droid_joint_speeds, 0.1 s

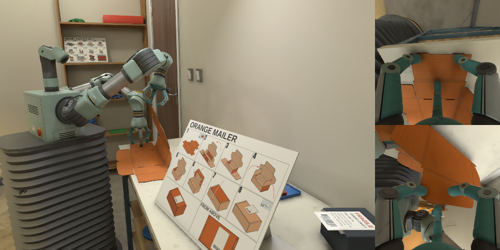R joints 137 40 -125 93 -100 144 -78, 380 -292 253, -45 -10 -89, -37 -89 28, 46, tips 0 -31 132, 27 16 133, -27 16 133. L joints 107 -6 -111 90 -94 80 68, 419 -113 18, -1 0 -100, 100 2 -1, 75, tips 0 46 147, 40 -23 147, -39 -23 147. Torso joints 252. Base. Camera -408 -1337 451, 68 69 -23, 71 -71 -2

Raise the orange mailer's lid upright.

[-0.45, 0.33, 0.57, 0.69, 0.63, -0.37, 0.96, 0.67, 0.000, 0.000, 0.000, 0.000, 0.000, 0.000, 0.000, 0.000, 0.000, 0.00, 0.00, 0.00, 0.00, 0.00, 0.00, 0.00, 0.46, 0.000, 0.000, 0.000, 0.000, 0.000, 0.000, 0.000, 0.000, 0.000, 0.000, 0.000, 0.000, 0.00]
